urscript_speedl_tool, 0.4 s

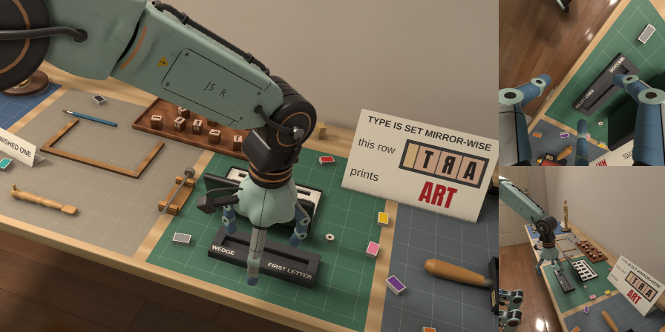R 58 587 501, 0 100 -1, 19 1 98, 103, tips 0 -60 147, 52 30 147, -52 30 147. Base. Camera 694, 5 64 76, 100 -7 0

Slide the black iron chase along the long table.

speedl(in_tool([0.003, 0.070, 0.112, -0.02, 0.00, 0.26]), a=5)
rq_move(68)
set_thumb([0.000, 0.000, 0.000])
set_index([0.000, 0.000, 0.000])
set_middle([0.000, 0.000, 0.000])
set_base([0.000, 0.000, 0.000])
